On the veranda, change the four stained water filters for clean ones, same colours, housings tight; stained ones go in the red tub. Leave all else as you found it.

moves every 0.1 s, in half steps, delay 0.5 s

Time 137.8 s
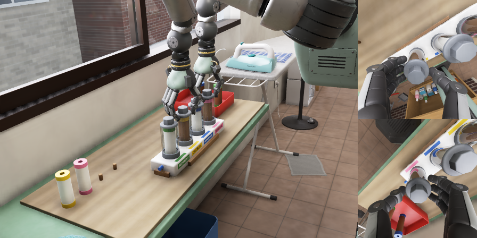C522 R520602561500600500412500453049t500468644i523530646m500536647r477530646e574501603 L497601522500600500588500547050t500532644i523471646m500464647r477470646e490486460

R500496494502392501500e488476484 L501496496502392501500
R500496494502392501500 L499496496502392501500
R502496494502392501500 L501498496502394501500
R502496494502392501500e490480484 L501498496502392501500e493522494
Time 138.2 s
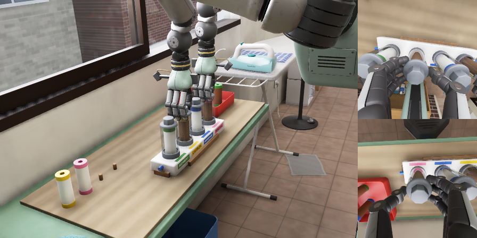C522 R520602561500600499464499407047t500471644i523527645m500535647r477526645e574498602 L497601522500600499535501594048t500530644i523474645m500464646r477473645e487491459

R502498494502392501500 L501496496502392501500e499504498
R502498494502392501500 L502496494502392501500e500502500
R504496495501392502500e495498494 L503498497500392500500e497508497
R503498497501392502500 L503498497500392500500e500498500
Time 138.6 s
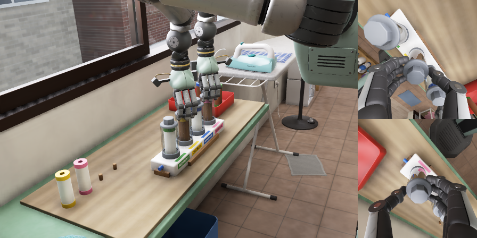C522 R519602561500600499543499410047t500470644i523527646m500535647r477526645e572492599 L496601522500600500457500590048t500530644i523474645m500464646r477473646e485497456

R503498497501390502500e497500497 L503496497502390501500
R503496497501392502500e498506501 L503496497501394502500e502496501
R505496497499392502500 L503496497500392500500e503496505
R504496499499392502500e501502502 L503496497500392500500
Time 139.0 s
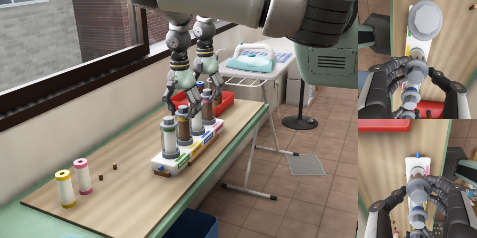C522 R519601561501600500595499468047t500470644i523527646m500535647r477526645e571488596 L496601521500600500405500532048t500530644i523474645m500464646r477473646e484499455

R504496499499394502500 L503496497499392502500e501498502
R504496499499394502500e501496498 L503496497499394502500
R504496501499404502500e502508507 L502496499500404500500e503500503
R502496501499426502500 L502498499500426500500e504492507
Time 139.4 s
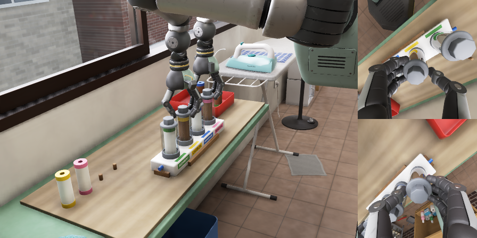C522 R519601560501600500589499546047t500470644i523527646m500535647r477526645e570488596 L496601521500600500411500454048t500530644i523474645m500464646r477473646e484500454

R502496501499450502500 L501498498498448499500
R502498501499472502500 L501498498498472499500
R500498500498488499500 L501498498500488500500
hold
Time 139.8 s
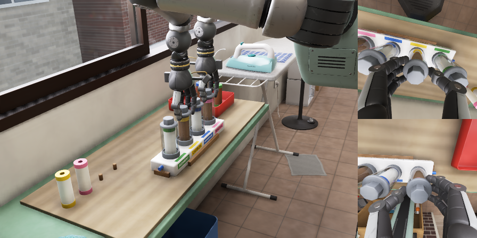C522 R520601560501600501527499596047t500470644i523527646m500535647r477526645e570486595 L497600521500600500473500404048t500530644i523474646m500464646r477473646e484500454

hold
R499498502499500502500t500526491i500488497m500478495r500489497 L500498500498498501500t500474491i500511497m500521496r500513496
R501498502t500509498i500496499m500492499r500496499 L502498501t500491498i500504499m500507499r500505499
Rt500499500i500501500m500501500r500501500 L502498501500500500500t500501500i500499500m500499500r500499500
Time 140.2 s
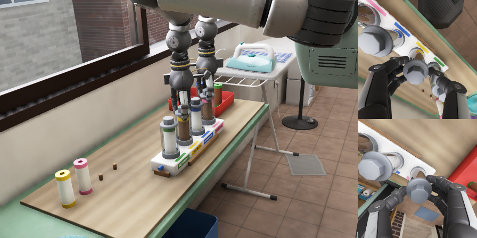C522 R520601560500600501487499599047t500470644i523527646m500535647r477526645e571487595 L497600521501600500513500401048t500530644i523474646m500464646r477473646e484499454

R499498502498506499500 L500498500500506500500
R500498500498522499500t500501500i500501500m500501500r500501500 L501498498500522500500i500499500m500499500r500499500
R500498500500542500500t500501500i500501500m500501500r500501500 L501498498500540500500t500499500i500499500m500499500r500499500
R500498500500568500500t500499499i500504500m500503500r500503500 L500498500500568500500t500502500i500497500m500497500r500497500e508480509
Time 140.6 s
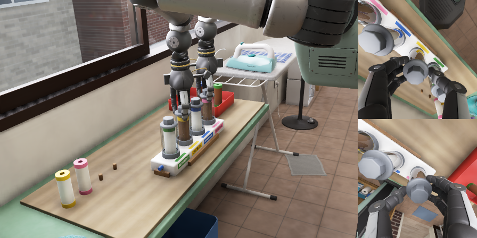C522 R520601560500600501485499599047t500470644i523527646m500535647r477526645e571486595 L497600521500600500515500401048t500530644i523474646m500464646r477473646e484499454

R500498500500590500500t500495500i500510501m500507500r500510501 L502498501500590500500t500507500i500490500m500493500r500490500
R502498501500600500500t500492500i500510501m500506500r500512501 L502498501500598500500t500508500i500488500m500494500
R502498499500602500500m500503500r500509501 L502498499500602500500i500492501m500497500e509478511
R502500499498600499500t500496500m500499500 L502498499500600500500t500503501m500501500
